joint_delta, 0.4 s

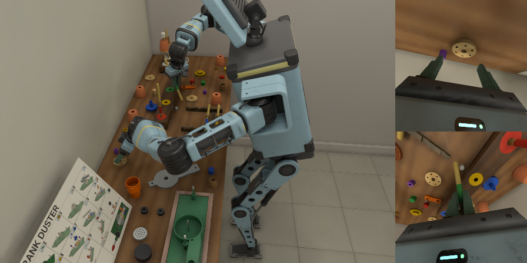R joints 119 48 -108 121 80 -83 115, 439 -237 971, 15 -14 -98, 67 74 0, 11. L joints 93 37 -95 93 42 -60 71, 617 195 875, 58 0 -81, 0 100 -1, 81. Torso joints 467. Base. Camera 134 1165 1877, 10 -75 -65, -99 -12 -2

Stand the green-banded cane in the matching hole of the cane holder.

R531549457557347502422489 L501500500501500499500500 B500500500
